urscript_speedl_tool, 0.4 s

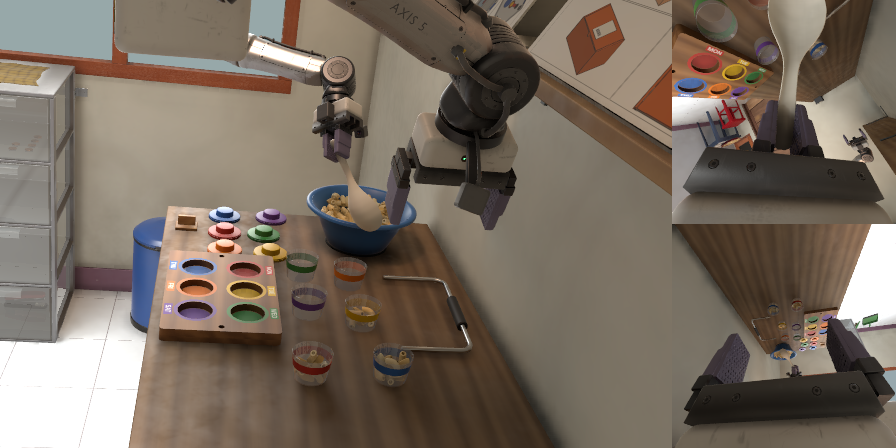R 153 302 796, -5 95 31, -99 0 -16, 94. L 66 501 1563, 7 71 -70, 68 -54 -49, 18. Base. Camera 775, 5 39 92, 99 -13 0

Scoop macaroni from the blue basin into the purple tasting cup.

speedl(in_tool([0.000, 0.000, 0.000, 0.00, 0.00, 0.00]), a=5) # right
rq_move(0) # right
speedl(in_tool([0.088, -0.003, -0.134, 0.45, 0.11, -0.54]), a=5) # left
rq_move(255) # left
set_base([0.000, 0.000, 0.000])
